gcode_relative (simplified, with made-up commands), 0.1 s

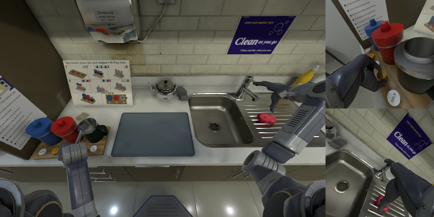R 540 -484 223, 21 0 -98, 98 1 21, 96, tips -12 -11 117, 26 138 102, 4 140 113, -16 134 108, -36 121 88. L 369 426 45, 34 5 -94, -10 -99 -9, 17, tips 15 -25 124, 15 -68 125, 6 -45 63, -10 -42 56, -22 -41 51. Base. Head 0 49. Camera 111 -1 650, 66 0 -75, 0 -100 0

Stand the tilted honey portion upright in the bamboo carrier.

T2 G91 G1 X0.5 Y-0.4 Z-1.3 A0.0 B0.0 C0.0 S2.1
